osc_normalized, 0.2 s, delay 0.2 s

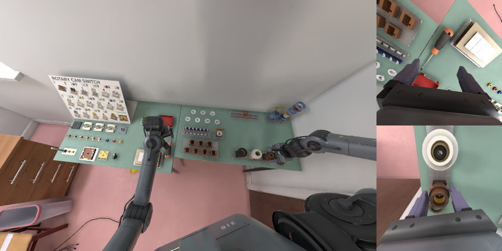R 167 -523 66, 0 0 -100, 97 -25 0, 53. L 461 46 126, 0 0 -100, 0 100 0, 94. Base. Camera 215 -19 821, 37 -13 -92, -33 -94 0

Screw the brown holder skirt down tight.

[0.000, 0.000, 0.000, 0.001, -0.003, 0.020, 0.22, 0.000, 0.000, 0.000, 0.000, 0.000, 0.000, -1.00, 0.000, 0.000, 0.000]
